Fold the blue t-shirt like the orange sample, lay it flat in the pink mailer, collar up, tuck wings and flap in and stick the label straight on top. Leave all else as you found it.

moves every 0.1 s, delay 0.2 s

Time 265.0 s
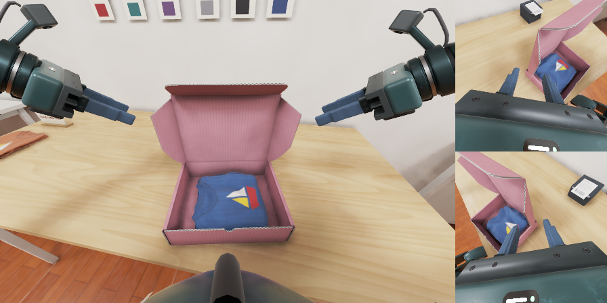C538 R552538331444566550563495578049e632532256 L449535328556566550563505423048e369537258 E500538

R503505508495517499500 L497505508495483501500
R502505505496517499500e496491508 L497505505495483501500
R502505503497518499500e495488507 L499505503496482501500
R500504502497518499500 L499504502498482501500
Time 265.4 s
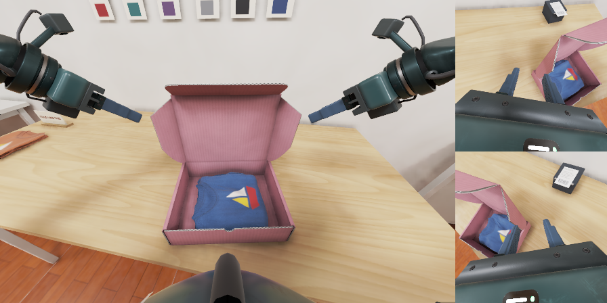C538 R553540337459571557581499559049e630530261 L447538333541571558581501442048e371536263 E500538

R499504502497518499500 L501504502498483501500
R498505501497517499500 L502504501497483501500
R498504500498516500500 L503504500497484501500
R498503500498514500500 L503503499498485501500
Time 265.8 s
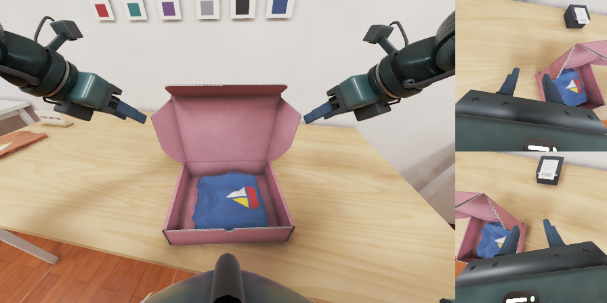C538 R553542338476574563594500535049e627525265 L447540334523574563594500465048e374533269 E500538

R498502500498511499500 L503502499499489500500e509491511
R498501500499508499500 L502502500499493500500
L501501500499496500500
hold
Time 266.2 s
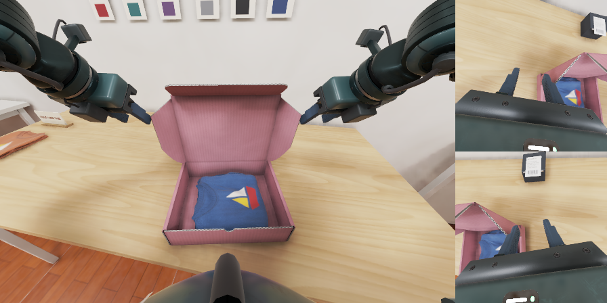C538 R552544338491576564599500515049e623521271 L448541334509576564599500486048e378530276 E500538

hold
hold
R497501500 L503500500
R493501500 L507500500
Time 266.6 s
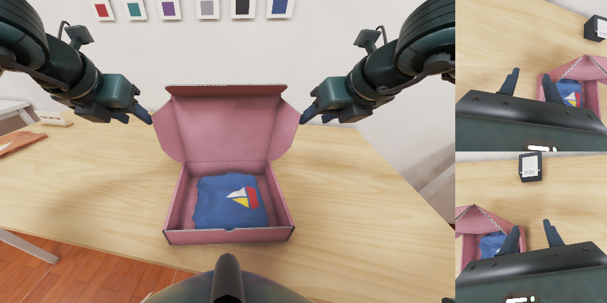C538 R552544338493576564599500511049e623520272 L448541334506577564600500490048e379529277 E500538

R491500498 L509500498
R490500496 L510500496
R489500496 L511500496500500500503
R490500497 L510500497500500500503
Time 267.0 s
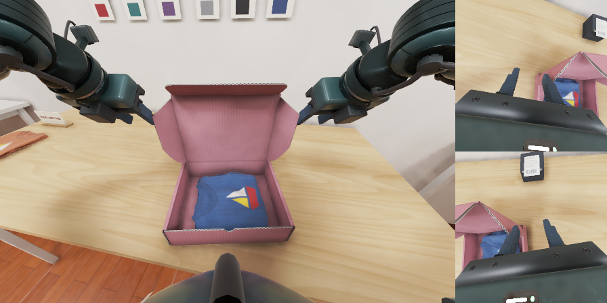C538 R549544337493576564599500511049e621519274 L451541333507577564600500490048e380528279 E500538

R490500497 L511500498
R490500498 L511500498
R490500499 L510500499
R490500500 L509500500
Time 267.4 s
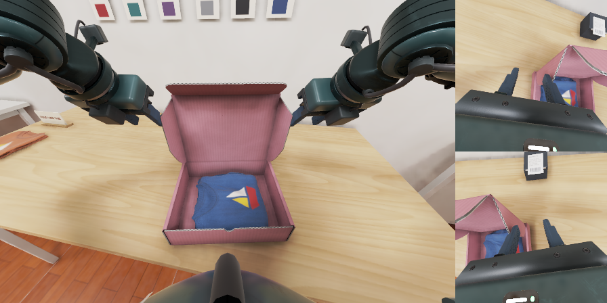C538 R545544336493576564599500511049e619517276 L456541332506577564600500490051e383527282 E500538

R491500500 L509500500
R493500500 L507500500
R496500500 L504500500
hold
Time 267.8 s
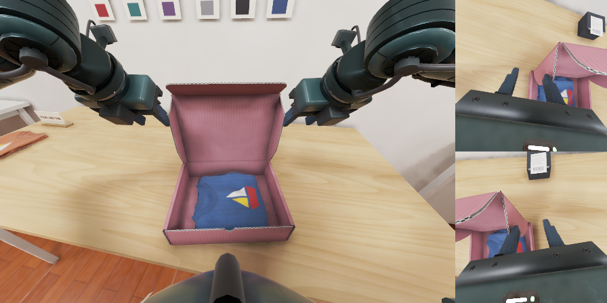C538 R541544335493576564599500511048e616516279 L460541332506577564600500490050e386526285 E500538

hold
hold
R500500501499498501503 L500500501500503500500
R500500502499495501505 L500500502500506500503
R500499503501491500500 L500500503500509500500
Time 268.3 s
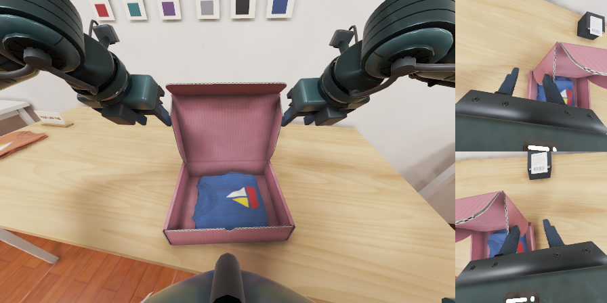C538 R540544336493576564599500511048e616515280 L460541332506577564600500490050e387525286 E500538

R501499503502489500504 L499500503502511499504
R501500504503486501500e512509487 L499500504503514498500
R500500505504484502503 L499500505504516498503
R500499505504484502500 L500500506504516498500
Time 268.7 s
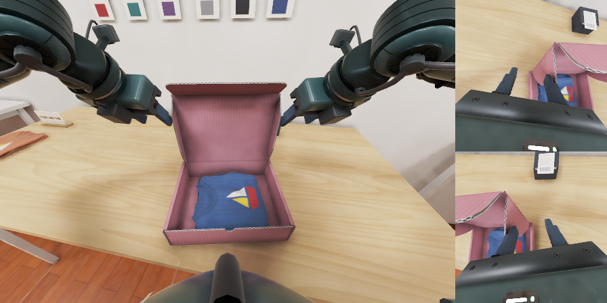C538 R541544337485576563597500523056e618518278 L460541333514576564598500478056e384528283 E500538

R500500505503484502504 L500500505503516498504
R499500505503483502500 L500500505503516498500
R498500505503483503503 L501501505503517498503e491508487
R498500505503484503500 L502501506503517498500e493505489
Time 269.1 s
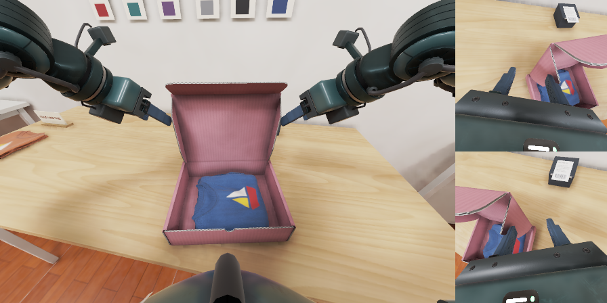C538 R541544339468572561589501546062e624523272 L460541335532572562589499455062e378533277 E500538

R498499505503484503503 L502500505503516497504e495507492
R497499505503483503500 L503500505503516497500
R497500505503484503500 L503501505503516497500
R496500505503484503500 L504501505503516497500
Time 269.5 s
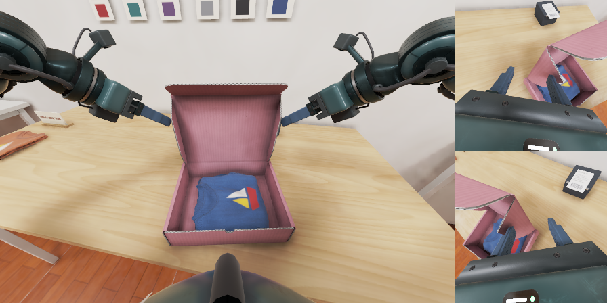C538 R540544341451568554575501566067e626528269 L460542337549568555575499434068e375537272 E500538

R495499504503484504500 L505500504503516496500
R494499503502484504500 L506500503502517496500
R494500503502483504500 L506501503502517497500
R494500502502483504500 L506501502502516497500
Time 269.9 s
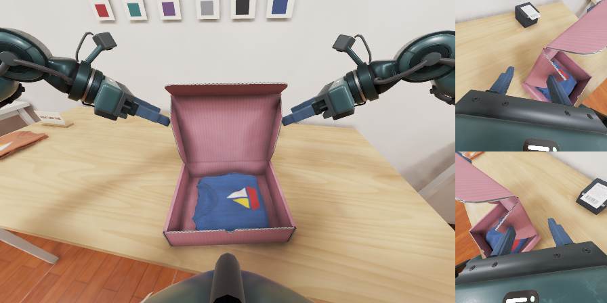C538 R539544343435563543556501583067e626532270 L462541339564563543557498418068e375540272 E500538

R494500502502484504500 L506501502502516496500
R493499501502484504500 L507500502501516496500
R493500501501484504500 L507501501501516496500
R493500501501484504500 L507501501501516496500
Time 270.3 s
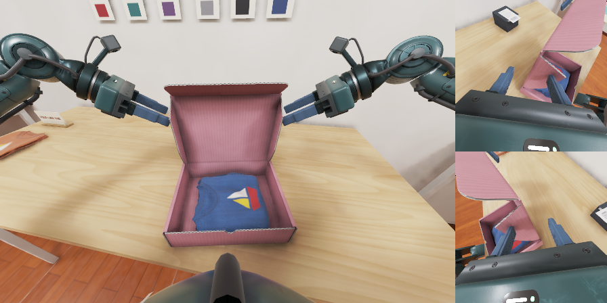C538 R536544344423558526533502594068e624535275 L464541340577558527534498406068e377544276 E500538

R493500501501484504500 L507500501501516496500
R494500500500484504500 L507500500500516496500
R494501500500484504500e486503518 L507500500500516496500
R494500500500484504500e484501519 L507501500500516496500
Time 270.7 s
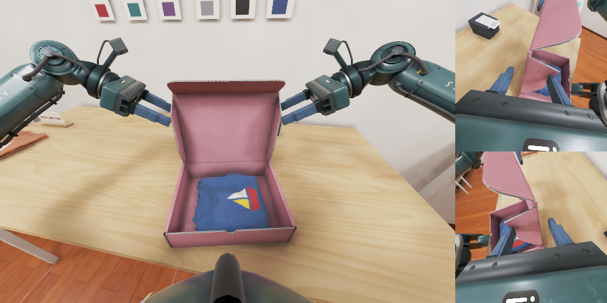C538 R533544345415553507509501600068e620538281 L467541341584553507510498400069e382547282 E500538

R494500499500484503500 L507501499500516496497e516502517
R494500499499484503500 L507501498499516496500
R494500498499484504496 L506500498499515497497
R495502498499486503500 L505501498499514497500
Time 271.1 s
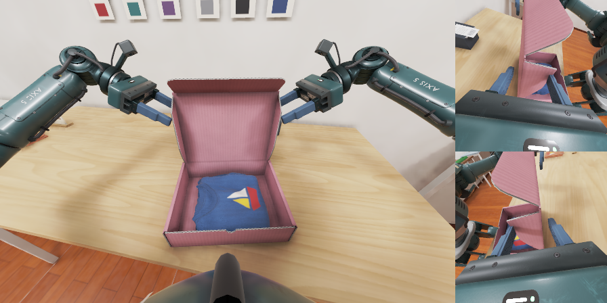C538 R531543345413548485484502599068e614538289 L469541341587547486484499401067e388549290 E500538

R496501497499488502500 L504500497499512497500
R497500497499491502500 L503500497499509498500
R498500498500494501500 L503500498500506499500
R499501499500497500500 L502500499500503500500
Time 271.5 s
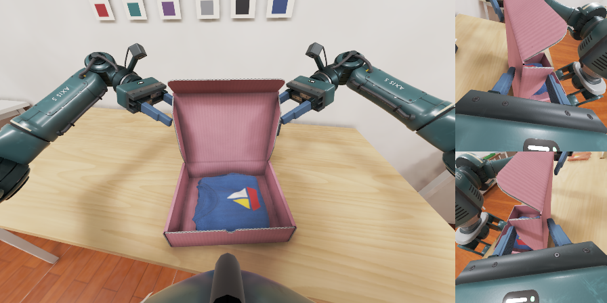C538 R529544343417543465462502593064e606540297 L471541340584542466463498407064e396550296 E500538

R499500500500499500497
R499500500500500500497 L501500500500500500497
hold
hold
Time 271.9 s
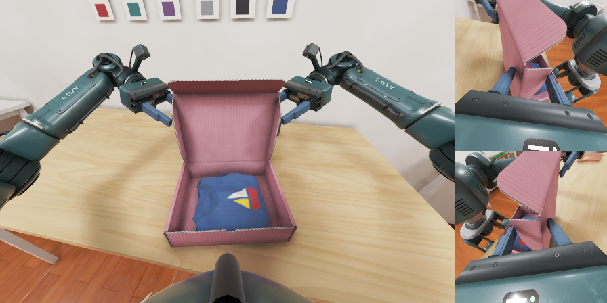C538 R528544343418542460457502590064e603540298 L472541339582542461458499409064e398549298 E500538

hold
hold
R500501496503501500500 L500500496503499500500
R500502491506501500496 L500501491506499500496
R500502487509500500500 L500502486509500501500
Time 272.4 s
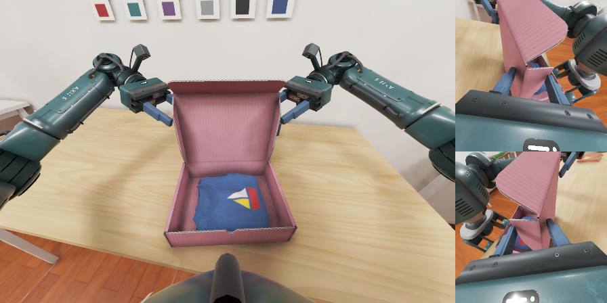C538 R528544343418542460457501590061e603540298 L472541339582542461458499409061e398550298 E500538

R500503484512500500500 L500503484512500501500
R500504482513500500500 L500503483513500500500
R500505481513500500500 L500504482513500500500
R500506482512500500500 L500505482513500500500
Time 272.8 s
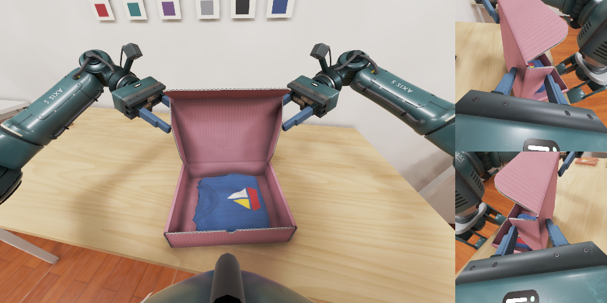C538 R528545337418547468457487589058e609541294 L472542333582548469458513410058e393551294 E500538

R500507482512500500500 L500506482512500500500
R499508482513500500500 L500507483512500500500
R499508483512500500500 L500508483512500500500
R500508486510500500500 L500507486510500500500
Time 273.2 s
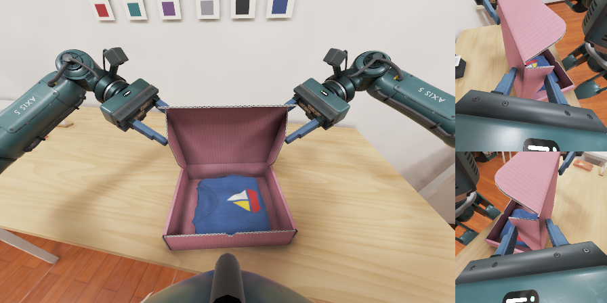C538 R529547329418553478457470585058e617542286 L472545325582553478458530414058e386552287 E500538

R500507490507500500500 L501506490508501500500
R500504494504500500500 L501503495
L501501498501500500500
L500500500
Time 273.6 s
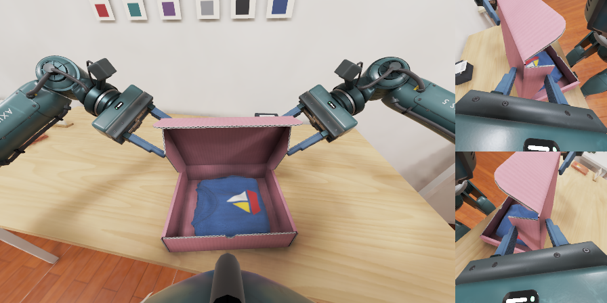C538 R529550323418555485457458580058e622544279 L472548319582555486458542420058e381553280 E500538

hold
hold
hold
R499504496503500500500 L501503496503500500500
R499507491507500500500 L501506491507500500500
